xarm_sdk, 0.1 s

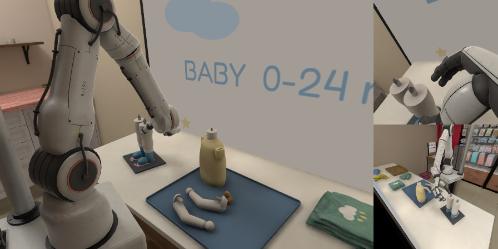R 455 408 194, -25 78 -58, 95 31 1, 82, tips 21 15 177, 34 118 178, 9 118 178, -14 57 87, -31 57 80. Base. Camera 40 -557 618, 49 79 -37, 84 -55 -6
arm.set_servo_cartesian([455.3, 407.6, 193.5, 179.0, -54.5, 108.9])
arm.set_gripper_position(508)
arm.move_thumb(21.2, 15.0, 176.7)
arm.move_index(33.8, 117.7, 178.1)
arm.move_middle(8.9, 117.9, 178.0)
arm.move_ring(-14.2, 57.3, 87.5)
arm.move_little(-31.2, 56.5, 79.8)
base.move(0.0, 0.0, 0.0)

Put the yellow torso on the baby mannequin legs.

arm.set_servo_cartesian([472.7, 391.8, 204.5, 178.4, -53.1, 114.4])
arm.set_gripper_position(513)
arm.move_thumb(21.3, 14.3, 176.7)
arm.move_index(33.8, 117.5, 178.1)
arm.move_middle(8.9, 118.5, 178.0)
arm.move_ring(-14.2, 57.2, 90.5)
arm.move_little(-30.2, 56.7, 81.3)
base.move(-0.2, -0.1, 0.0)
